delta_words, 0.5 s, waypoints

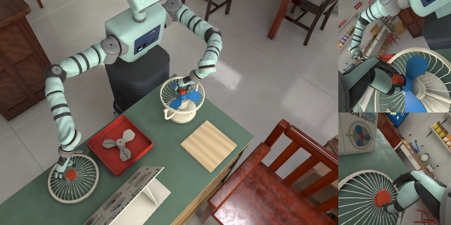R -444 1132 387, 0 100 0, -55 0 -84, 58, tips 12 4 105, 18 74 106, 3 75 106. L 76 1051 782, 0 100 0, 99 0 17, 23, tips 14 -22 104, 19 -57 105, 3 -58 105. Base. Camera 1230, 1 85 53, 100 -1 0

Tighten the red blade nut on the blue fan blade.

R right 1 away 1 open 1t500500500i500500500m500500500 L right 1 up 1 ccw 1 open 4t500502500i500498500m500498500 B500500500
